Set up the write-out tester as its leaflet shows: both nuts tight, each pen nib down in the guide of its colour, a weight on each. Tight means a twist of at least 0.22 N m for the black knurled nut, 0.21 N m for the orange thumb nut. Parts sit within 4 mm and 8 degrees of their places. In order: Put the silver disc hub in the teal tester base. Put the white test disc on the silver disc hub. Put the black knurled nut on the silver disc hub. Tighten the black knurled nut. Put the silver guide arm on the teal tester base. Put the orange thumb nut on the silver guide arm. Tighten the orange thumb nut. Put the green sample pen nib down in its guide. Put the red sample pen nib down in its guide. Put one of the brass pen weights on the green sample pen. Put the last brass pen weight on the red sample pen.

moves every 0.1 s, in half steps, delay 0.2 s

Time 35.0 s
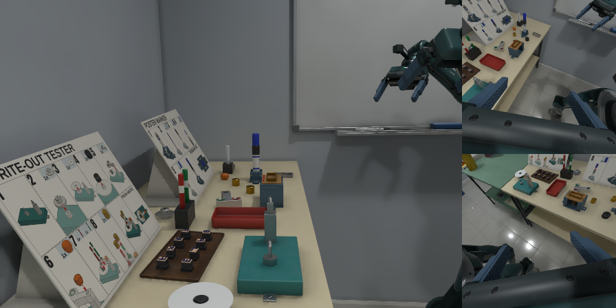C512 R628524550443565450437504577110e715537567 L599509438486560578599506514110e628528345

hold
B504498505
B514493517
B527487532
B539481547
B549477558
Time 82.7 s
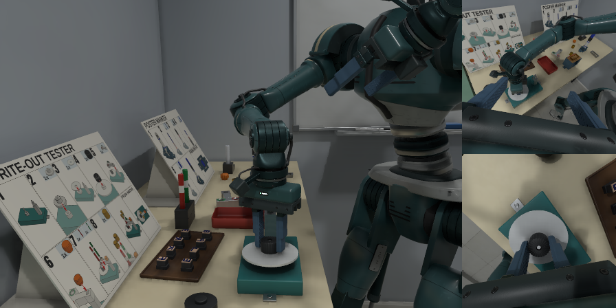C512 R520585426499600500415500553035e515525501 L554509421447560560577506563110e627527356

R498500500500614498500
R498500500500612500500
R498500500500612500500
R499500502500612500500
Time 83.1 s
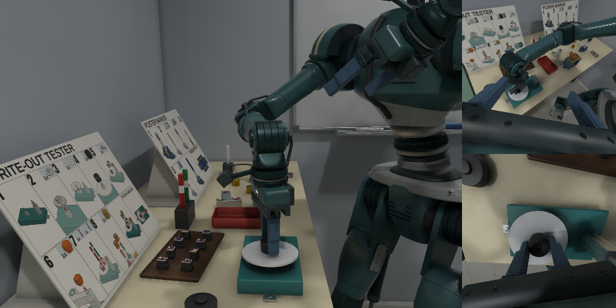C512 R520585426500600500483500598035e517530501 L554509421447560560577506563110e627528356

R499500502500614500500
R499500502502614500500
R499500502502612500500
R499500502502606500500
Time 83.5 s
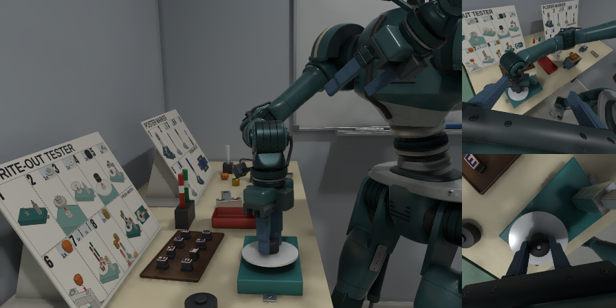C512 R520585426500600500569500573035e521535501 L554509421447560560577506563110e627528356

R499500504502566500500
R499500504502524500500
hold
hold
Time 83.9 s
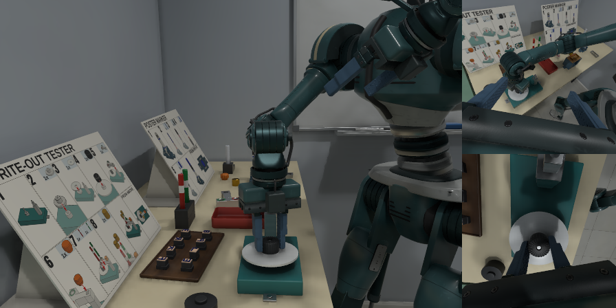C512 R520585426500600499598500520035e525540501 L554509421447560560577506563110e627528356

R499500504501500498514
R499500504501500498512
hold
hold
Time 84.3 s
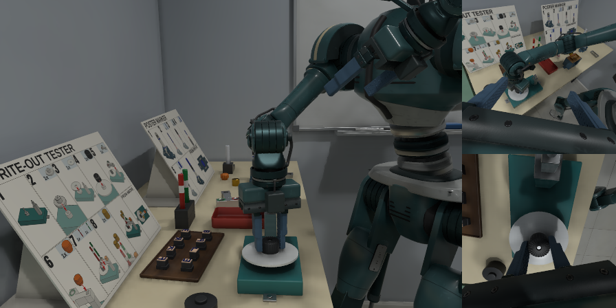C512 R520585426500600499598500520035e525540501 L554509421447560560577506563110e627528356

R501500498500492500500
R501498498500452500500
R502498500498410500500
R500500500498392500500e482480504
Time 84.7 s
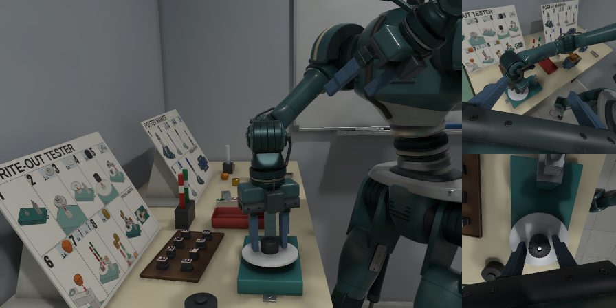C512 R520585426501600500597499525047e524539501 L554509421447560560577506563110e627528356

R500500500500388500500
R500500500500388500500
R500500500500388500500
R500500500498386500500
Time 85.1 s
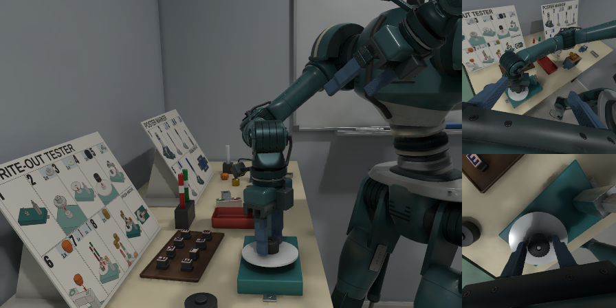C512 R520585426500600500550500587047e521535501 L554509421447560560577506563110e627527356

R500498500498388500500
R500498500500386500500
R500500500500388500500
R500500500500388500500
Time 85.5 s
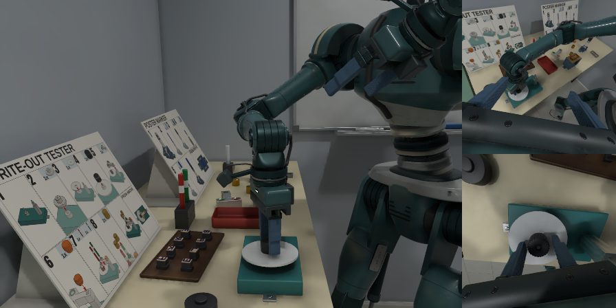C512 R520585426500600500469500595047e517530502 L554509421447560560577506563110e627527356

R500500498500386498500
R500500498500388498500
R500500500498388500500
R500500500498386500500e492488502
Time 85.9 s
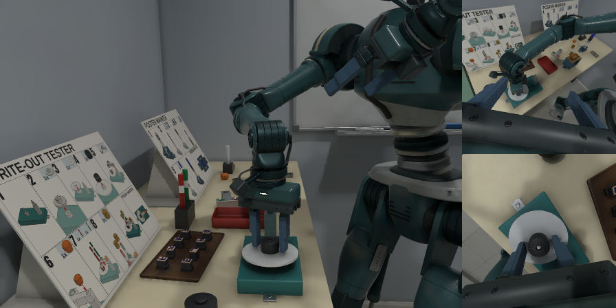C512 R520585426500600500409500541047e514524501 L554509421447560560577506563110e627527356

R500498500500388500500
R500498500500388500500
R500498500500388500500
R500500500500388500500
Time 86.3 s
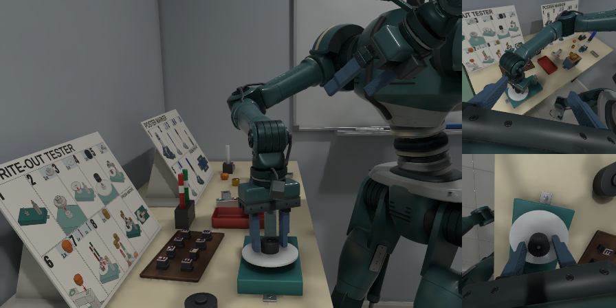C512 R519585426500600500408500460047e513521501 L554509421447560560577506563110e627528356

R500500498500388500500
R502500500500386498500
R500500500500386498500
R500500500498386500500
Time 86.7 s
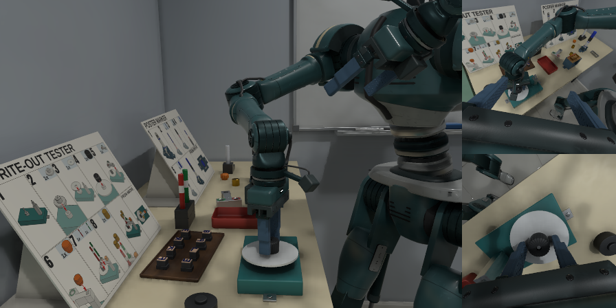C512 R520585426500600500458500409047e511517500 L554509421447560560577506563110e627528356

R500500500498388500500
R500500500500388500500
R500500500500386500500
R500500500500388500500
